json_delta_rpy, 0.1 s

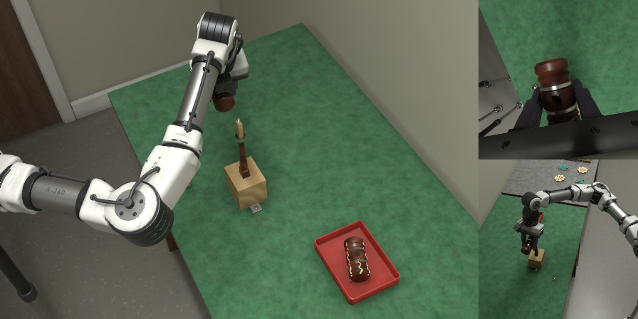R 742 101 259, 1 29 -96, 100 -4 0, 44. Camera 557 -844 1189, 14 62 -77, 95 -30 -8

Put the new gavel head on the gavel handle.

{"arm": {"position": {"x": 8.1, "y": -16.1, "z": 10.5}, "rotation": {"roll": 0.3, "pitch": 0.1, "yaw": 2.4}, "grip": 0.31}}
